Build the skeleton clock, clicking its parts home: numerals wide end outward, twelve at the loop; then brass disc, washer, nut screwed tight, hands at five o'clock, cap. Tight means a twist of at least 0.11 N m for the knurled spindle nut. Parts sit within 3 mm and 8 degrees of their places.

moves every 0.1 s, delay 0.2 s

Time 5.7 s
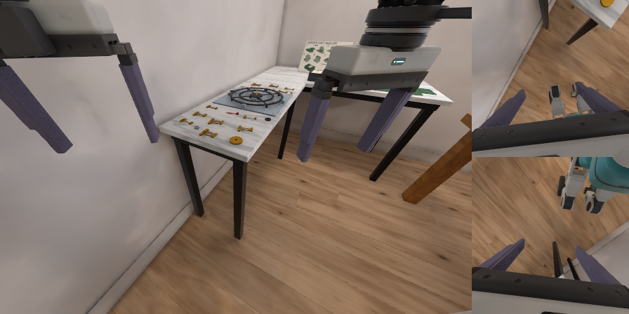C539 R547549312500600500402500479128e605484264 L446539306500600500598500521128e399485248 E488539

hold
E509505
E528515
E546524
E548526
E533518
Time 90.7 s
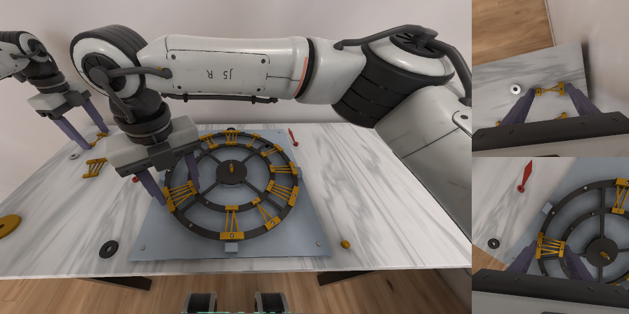C546 R466581299500600500586500552067e542519299 L377589358500600500506500600082e388527283 E500546

R500517500
R500519500
R500519500
hold
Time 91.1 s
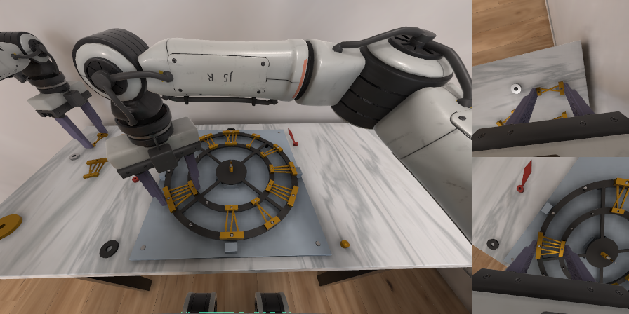C546 R466582300499600501586500552068e542520299 L377589358500600500506500600067e388527284 E500546

hold
R500512500
R500507500
R500502500
R500499500
R500498500
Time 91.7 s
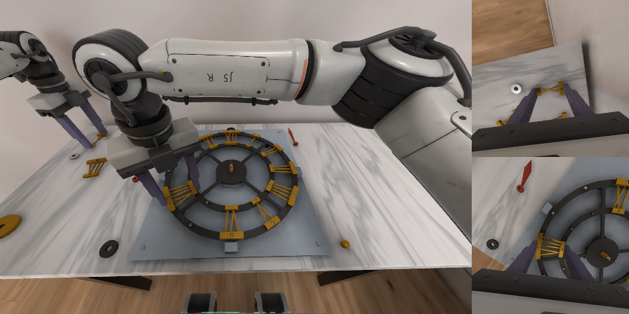C546 R466582299499600501586500552067e542519299 L377589358500600500506500600067e388527284 E500546

hold
hold
R500500500500500500500
hold
hold
hold
R500500500500500500510
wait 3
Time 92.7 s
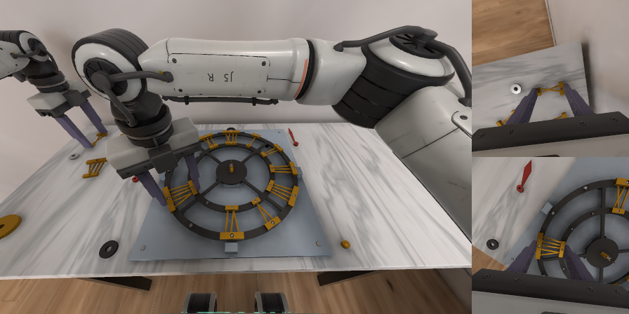C546 R466582299499600501586500552067e542519299 L377589357500600500506500600067e388527283 E500546

hold
hold
R501498500 L500499501
R503492500499500499500 L501494500
R510480501 L505483499500498500500
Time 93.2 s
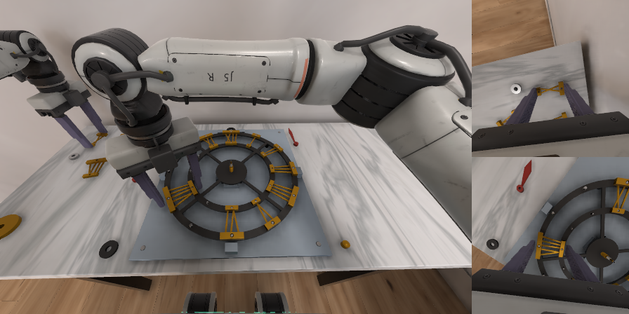C546 R467582299499600501586500552077e542519299 L377589358500600500506500600067e388527284 E500546

R525465504 L514468496500495500500
R541458506 L527463493500491500500
R552462507 L539473490500486500500
R558472508e556481493 L546486488500483500500
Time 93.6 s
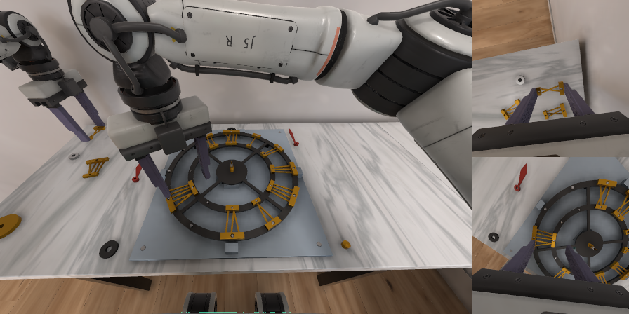C546 R477568301500600500586500552077e552513298 L383577356500600500498500600067e388521282 E500546

R561486508e559487490 L549495486500482499500
R562496507 L550499485500481499500
R562501508 L550500486499481499500
R562502508e555502481 L551500487499482499500
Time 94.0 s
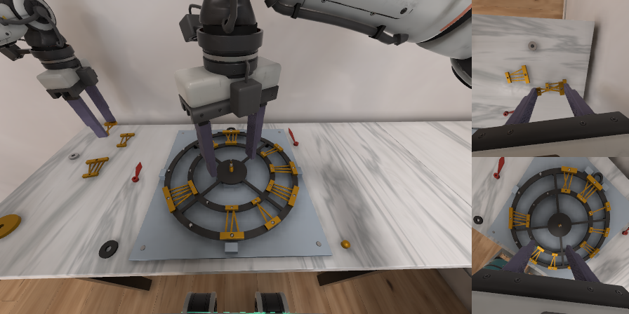C546 R504560304499600501586500552077e577508295 L404573350499600501471499596067e385519278 E500546

R561501508e553500475 L551500487500482499500
R561500508e548507475 L550500486500481499500
R561501508e545513474 L550501487500481499500
R561501509e541509470 L550500487500482499500e515491509
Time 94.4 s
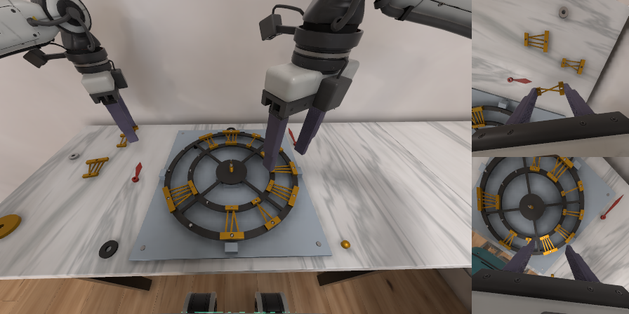C546 R528560307499600500586500552077e595510288 L424573345499600500449499586067e387517280 E500546

R561500509e537506466 L550500486500482499500e517489510
R561500508e532509468 L549502487500481500500
R560503508e528513470 L548505487499482500500
R554505507 L545507488499484499500
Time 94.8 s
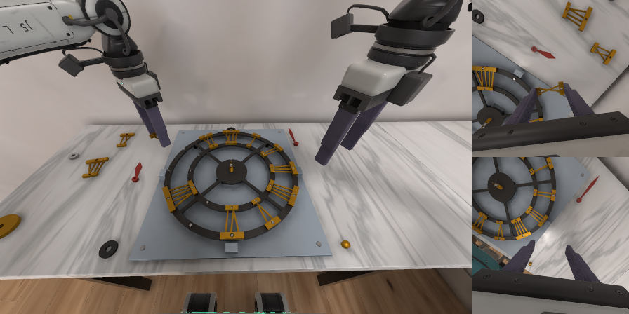C546 R555560311499600500586501552077e614514274 L446573339500600500427499568067e393513284 E500546

R543506505 L535509490500487499500
R529506504 L523509493501491499500
R514504503 L511507497500495499500
R503502501 L503504500
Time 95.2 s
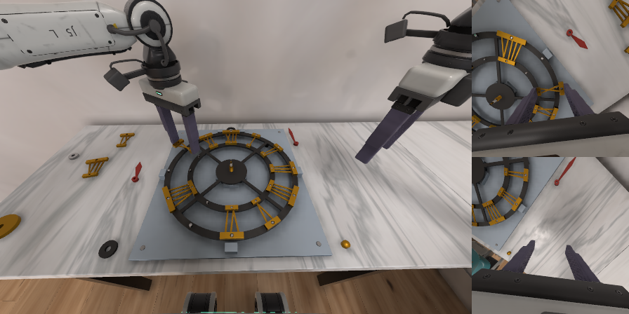C546 R578563313499600500586501552077e625521261 L465577333500600500413500549067e404512290 E500546

hold
hold
R500500500
hold
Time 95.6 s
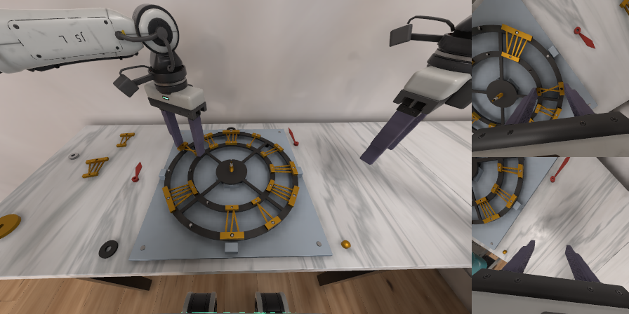C546 R579563314500600500586500552077e626521261 L466578333500600500412500548067e404512290 E500546

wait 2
L500502500
L500504500
L500506500
L500507500
L500506500
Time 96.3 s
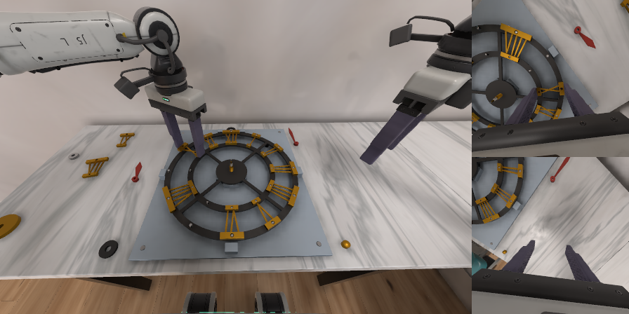C546 R579563314500600500586500552077e626521261 L466580333500600500412500548067e404513290 E500546

hold
hold
L500507500
L500513500
L500516500500499500500
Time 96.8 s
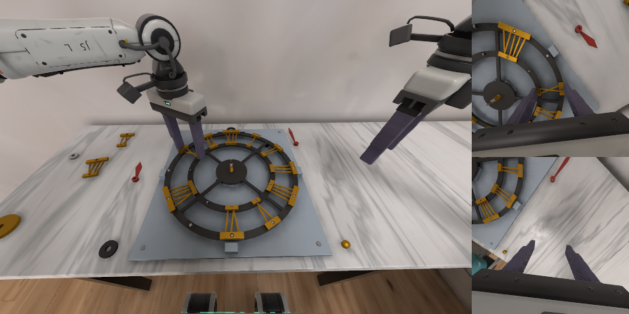C546 R579563314500600500586500552077e626521261 L466581333500600500412500548067e404513291 E500546

L500519500
hold
hold
L500512500
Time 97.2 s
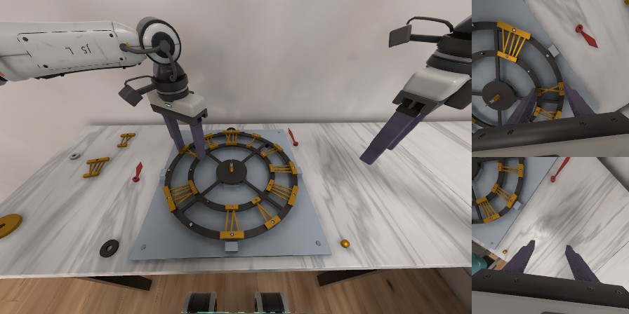C546 R579563314500600500586500552077e626521262 L466582334500600501412499548068e404514291 E500546

L500507500
L500502500
L500499500499500500500
L500498500
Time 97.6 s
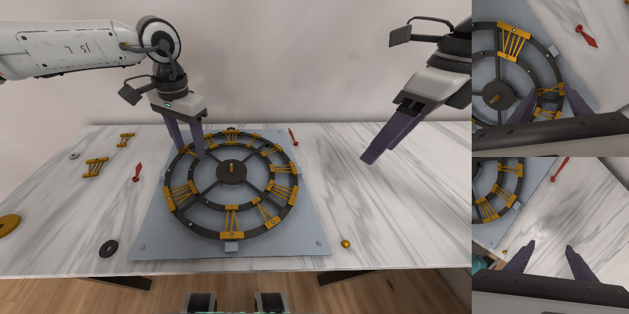C546 R579563314500600500586500552077e626521261 L466582334500600501412500548067e404514291 E500546

hold
hold
L500500500500500500500
hold
hold
hold
L500500500500500500510
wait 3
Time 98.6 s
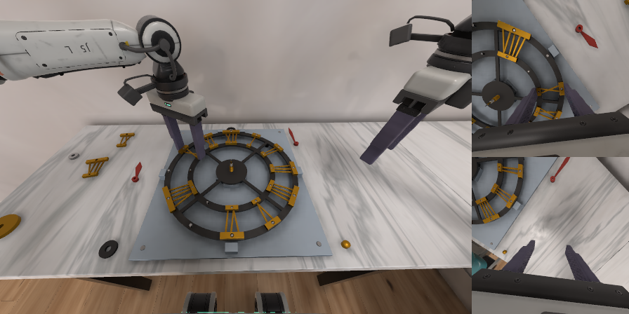C546 R579563314500600500586500552077e626521261 L466582333500600501412499548067e404514290 E500546

hold
hold
L499497500
L497490501499501500500
L491483504499504500505
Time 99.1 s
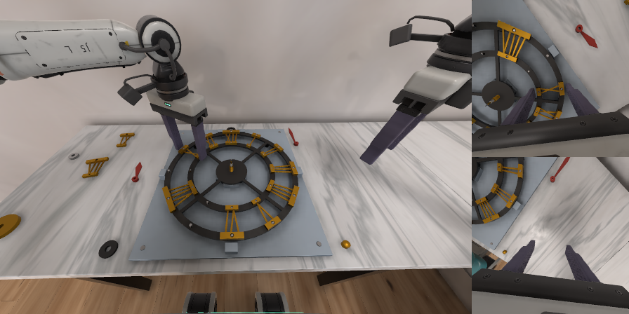C546 R579563314500600500586500552077e626521261 L466582333500600501412500548077e404514290 E500546

L478481508500509500500
L464485513500515500500
L453492517500520500500
L447498519500522500500
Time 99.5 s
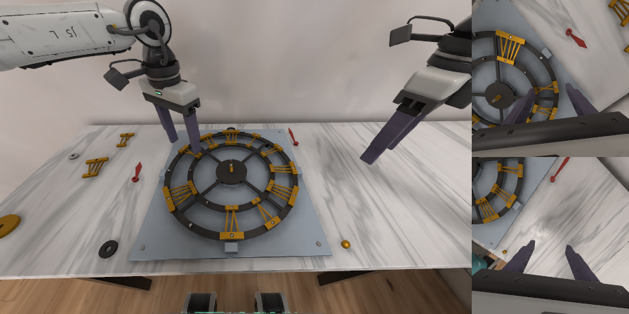C546 R579563314500600500586500552077e626521261 L458574336500600500417500556082e399512288 E500546

L445501520500523500500
L445501520500524501500
L446500520500524501500
L446501519500523501500
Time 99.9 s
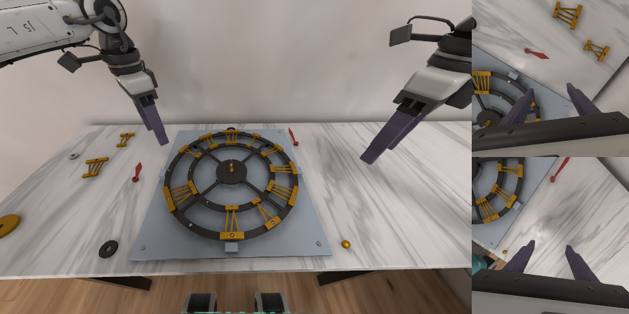C546 R579563314500600500586500552077e626521261 L435573345501600500441500581082e391517283 E500546

L446503520501523500500e496502498
L451507518501522500500
L461516514501517501500
L474522510500511501500
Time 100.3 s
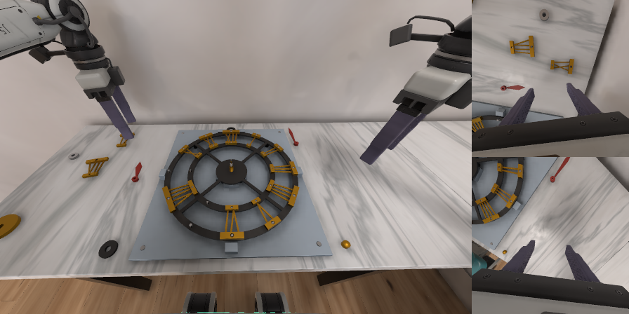C546 R579563314500600500586500552077e626521261 L411574353501600500472501596082e389519282 E500546

L488518505500506501500
L497510502
L500504500
hold
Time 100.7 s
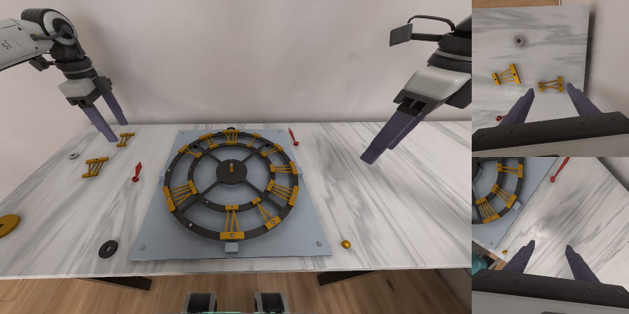C546 R579563314500600500586500552077e626521261 L402582357501600500487500599082e389522283 E500546

hold
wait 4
L501500501
hold
L500500500
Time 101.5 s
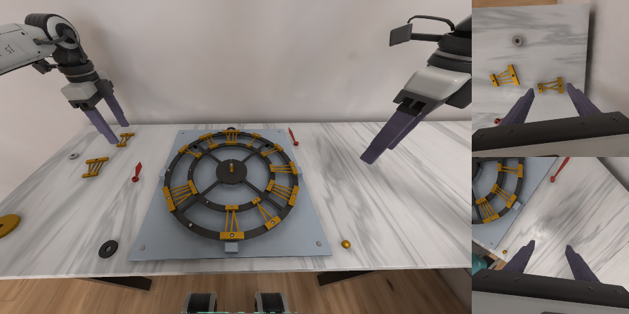C546 R579563314500600500586500552077e626521261 L402582357500600500487500599082e389522283 E500546

hold
hold
L500503500
L500506500
L500511500
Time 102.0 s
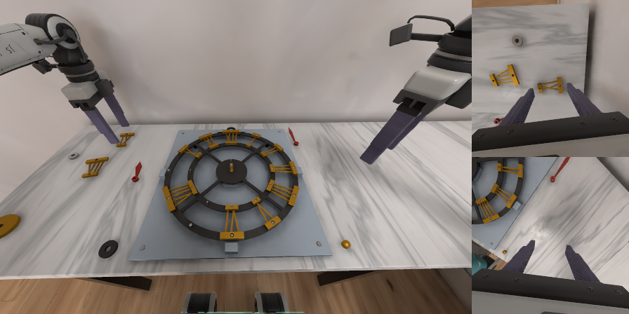C546 R579563314500600500586500552077e626521261 L402583357500600500487500599082e389523283 E500546

L500514500500501500500
L500512500
L500508500
hold
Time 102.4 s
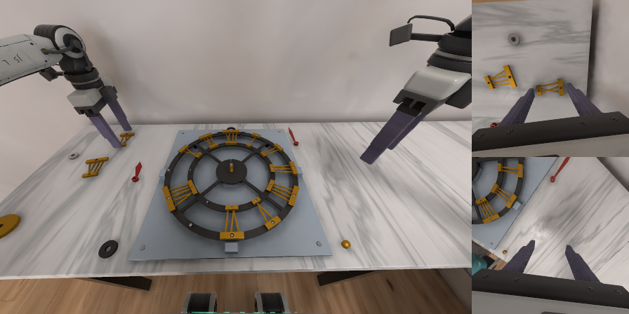C546 R579563314500600500586500552077e626521261 L402587357500600500488500599082e388524283 E500546

L500501500
hold
hold
L500500500500500500475
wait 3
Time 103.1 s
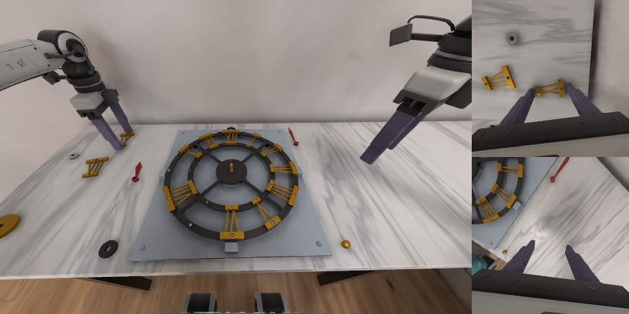C546 R579563314500600500586500552077e626521261 L402589357500600500488500599082e388525283 E500546

hold
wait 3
L500494499500499500500
L502486498500498500500
L511472493500493500500
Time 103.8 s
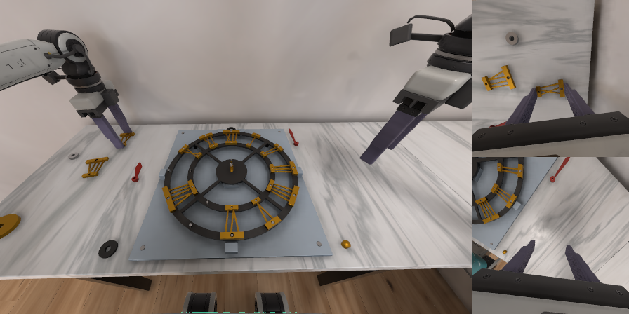C546 R579563314500600500586500552077e626521261 L402589357500600500487500599067e388525283 E500546

L521463486500486500500
L531470479500478500500
L539483473499472500500
L544493470499469500500
